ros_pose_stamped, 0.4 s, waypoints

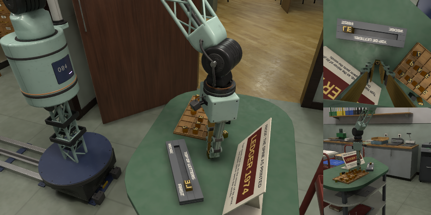R 957 -237 40, 0 0 -100, -50 86 0, 19. Camera 1049 -858 647, -33 75 -57, 93 37 -6
pose: {position: {x: 0.9573, y: -0.2372, z: 0.0398}, orientation: {x: 0.261, y: -0.965, z: 0.000, w: 0.002}}
gripper: {position: 0.0186}

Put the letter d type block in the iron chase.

pose: {position: {x: 0.9442, y: -0.2668, z: 0.0736}, orientation: {x: 0.422, y: -0.907, z: -0.003, w: 0.001}}
gripper: {position: 0.0000}
